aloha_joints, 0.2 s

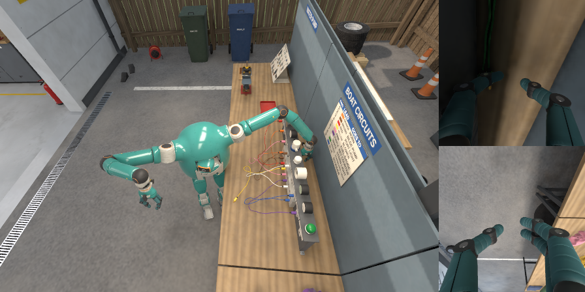R joints 125 109 -81 126 110 -100 -27, 341 -369 1155, 21 -9 -97, 33 94 -2, 28, tips 0 -23 145, 12 22 147, -12 22 147. L joints 92 115 -131 77 131 -51 -147, 220 711 849, 3 -5 -100, 27 96 -4, 45, tips 0 23 145, 12 -22 146, -12 -57 147. Torso joints 466. Base. Camera 887 -97 2197, -60 15 -78, 32 95 -7
[1.610, 2.006, -2.282, 1.341, 2.281, -0.898, -2.571, 0.36, 0.000, 0.023, 0.145, 0.012, -0.022, 0.146, -0.012, -0.057, 0.147, 2.181, 1.900, -1.406, 2.191, 1.922, -1.742, -0.467, 0.22, 0.000, -0.023, 0.145, 0.012, 0.022, 0.147, -0.012, 0.022, 0.147, 0.466, 0.000, 0.000, 0.000]

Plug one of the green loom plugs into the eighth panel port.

[1.578, 1.996, -2.282, 1.358, 2.198, -0.883, -2.524, 0.36, 0.000, 0.023, 0.145, 0.012, -0.021, 0.146, -0.012, -0.056, 0.147, 2.181, 1.900, -1.406, 2.191, 1.922, -1.742, -0.467, 0.22, 0.000, -0.022, 0.146, 0.012, 0.022, 0.147, -0.012, 0.023, 0.147, 0.466, 0.000, 0.000, 0.000]
